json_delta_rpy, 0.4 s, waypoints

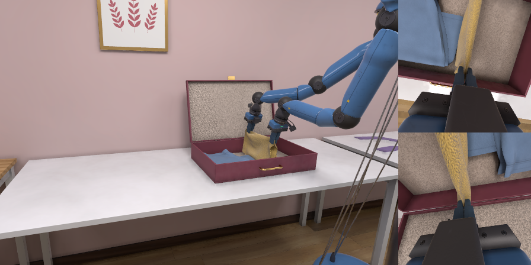R 708 -189 172, 26 -20 -95, 60 80 0, 5. L 516 -43 172, 25 -20 -95, -61 -79 0, 8. Base. Camera 135 1349 566, 51 -83 -25, -85 -53 2

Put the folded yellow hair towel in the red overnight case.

{"right": {"position": {"x": -70.2, "y": -88.6, "z": -51.4}, "rotation": {"roll": 6.7, "pitch": 0.3, "yaw": 0.5}, "grip": 0.04}, "left": {"position": {"x": -73.1, "y": -89.8, "z": -50.3}, "rotation": {"roll": 5.5, "pitch": 0.3, "yaw": 1.1}, "grip": 0.08}, "base": {"forward": 0.0, "left": 0.1, "turn_left": 0.0}}
